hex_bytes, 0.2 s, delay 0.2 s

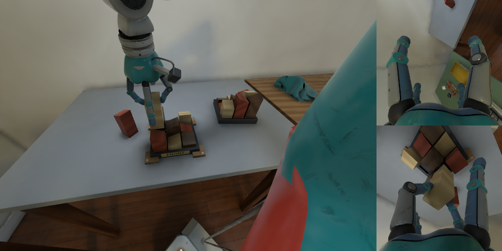R -99 186 303, -2 99 17, -99 0 -17, 36, tips 0 -24 122, 81 0 120, 0 25 123, -83 0 119. L -416 -41 -241, -8 52 85, 92 36 -13, 126, tips 0 73 123, 73 0 123, 0 -73 123, -73 0 123. Base. Head -46 43. Camera 352, 0 68 73, 100 0 0

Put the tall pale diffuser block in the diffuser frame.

81F8058AC800800800D56800800800800800800800800800800800800800800800800800800000800800800800800800800800800800800800800800800800800
